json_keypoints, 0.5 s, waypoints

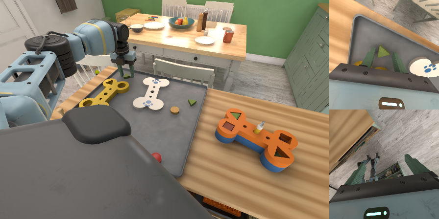R 383 -360 230, 1 0 -100, 0 -100 0, 110. L 491 680 27, 1 0 -100, 58 -81 1, 47. Base. Head 46 46. Camera 156 58 464, 49 50 -72, 72 -70 0
{"right": {"points": [382.6, -360.0, 350.4, 383.4, -294.8, 230.5, 383.4, -424.8, 230.3]}, "left": {"points": [489.6, 679.7, 146.7, 510.5, 652.4, 26.9, 471.4, 707.3, 26.6]}, "base": [0.0, 0.0, 0.000], "head": [0.798, 0.801]}

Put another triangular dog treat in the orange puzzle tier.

{"right": {"points": [382.5, -360.1, 350.4, 383.3, -294.9, 230.5, 383.3, -424.9, 230.3]}, "left": {"points": [489.5, 679.8, 146.7, 505.0, 660.3, 26.8, 476.9, 699.7, 26.5]}, "base": [-0.1, 0.1, 0.000]}
